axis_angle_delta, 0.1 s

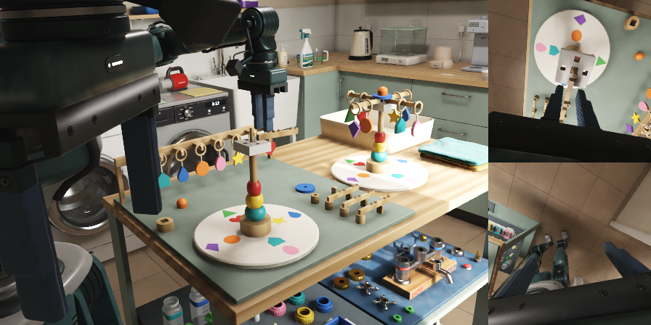R 339 -271 1237, 0 0 -100, 0 -100 0, 110. L 299 424 1120, 1 0 -100, -77 64 0, 22. Base. Camera 488 -490 1372, -23 91 -34, 97 23 -5

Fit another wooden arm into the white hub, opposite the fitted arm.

right position: 0.0 0.0 0.0
left position: 0.8 0.0 1.6; rotation: 0.16 0.84 0.52 0.1
base: 0.0 0.0 0.0
